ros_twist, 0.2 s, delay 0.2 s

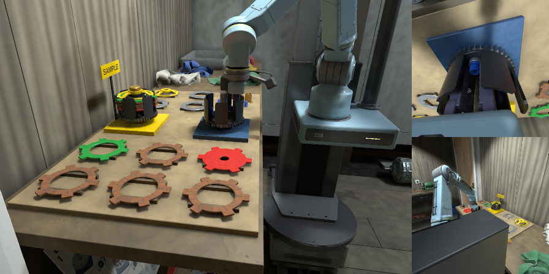R 415 -331 79, -1 1 -100, 100 0 -1, 17. Base. Camera 1194 -283 343, -90 -15 -41, -17 99 0

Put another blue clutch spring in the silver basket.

twist: {linear: {x: -0.002, y: -0.001, z: 0.115}, angular: {x: 0.00, y: 0.00, z: 0.00}}
gripper: {position: 0.017}
cmd_vel: {linear: {x: 0.000, y: 0.000}, angular: {z: 0.00}}
